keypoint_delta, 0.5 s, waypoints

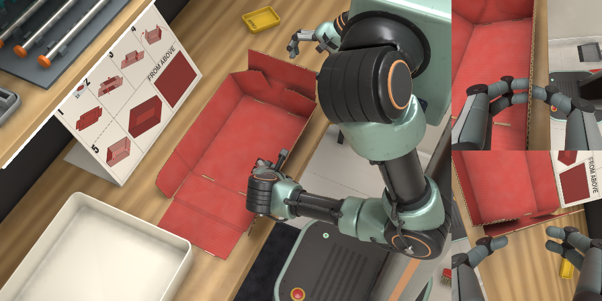R 139 1042 970, -59 81 1, -65 -49 58, 53, tips 0 -36 133, 12 34 134, -12 35 133. L 63 1147 715, 17 73 67, 87 22 -45, 0, tips 0 11 128, 12 -3 130, -12 -4 130. Base. Camera 1202, -4 82 56, 100 5 0

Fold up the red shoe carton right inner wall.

R476537472468460436481479448t500501499i500500500m500500500 L500506500500500499500500499t500488492i500510494m500512493 B500500500
